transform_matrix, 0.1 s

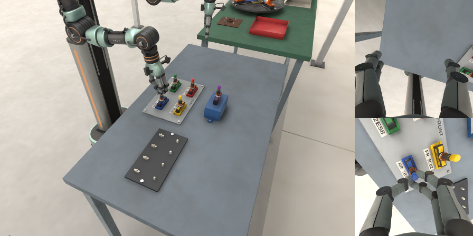R 469 -219 909, 15 2 -99, 93 -35 13, 0, tips 0 -9 145, 12 12 147, -12 -2 142. L 509 259 995, 0 0 -100, 31 -95 0, 126, tips 0 75 145, 12 -74 147, -12 -74 147. Base. Camera 869 -894 1512, -30 64 -70, 91 42 0
right matrix: 0.344 0.927 0.149 0.469 0.936 -0.351 0.020 -0.219 0.071 0.132 -0.989 0.909; gripper: 0.000; thumb: 0.000 -0.009 0.145; index: 0.012 0.012 0.147; middle: -0.012 -0.002 0.142
left matrix: 0.949 0.314 0.004 0.509 0.314 -0.949 0.000 0.259 0.004 0.002 -1.000 0.995; gripper: 0.126; thumb: 0.000 0.075 0.145; index: 0.012 -0.074 0.147; middle: -0.012 -0.074 0.147
base: 0.000 0.000 0.000

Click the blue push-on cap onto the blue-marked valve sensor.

right matrix: 0.344 0.928 0.144 0.468 0.936 -0.351 0.020 -0.220 0.069 0.128 -0.989 0.901; thumb: 0.000 0.007 0.138; index: 0.012 -0.012 0.135; middle: -0.012 -0.006 0.139
left matrix: 0.949 0.314 0.003 0.509 0.314 -0.949 0.000 0.258 0.003 0.000 -1.000 0.994
